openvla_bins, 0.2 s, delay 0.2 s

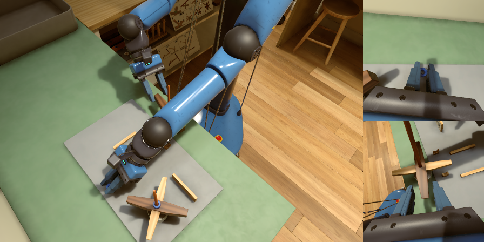R -78 -89 806, 34 87 37, -82 46 -33, 42. L -205 183 679, -65 69 32, -55 -71 44, 18. Base. Camera 724, 4 -54 -84

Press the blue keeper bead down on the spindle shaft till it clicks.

120 105 124 128 128 128 113 150 98 125 127 139 143 0 128 128 128
